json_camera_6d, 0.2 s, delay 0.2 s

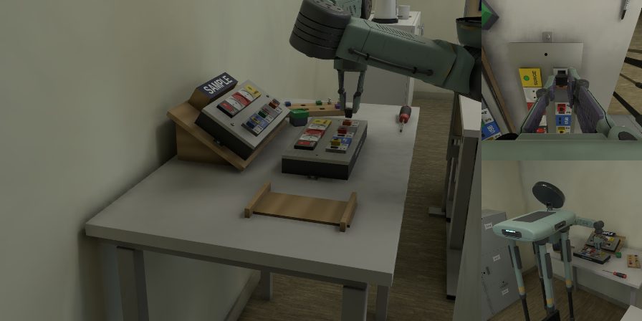R 282 -146 1414, 1 94 35, 94 10 -32, 20. Base. Camera 464, -1 -94 -35
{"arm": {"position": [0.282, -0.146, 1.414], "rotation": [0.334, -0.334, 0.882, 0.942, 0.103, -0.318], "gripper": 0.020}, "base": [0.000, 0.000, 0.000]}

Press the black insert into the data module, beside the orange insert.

{"arm": {"position": [0.282, -0.135, 1.418], "rotation": [0.318, -0.335, 0.887, 0.948, 0.098, -0.303], "gripper": 0.009}, "base": [0.000, 0.000, 0.000]}
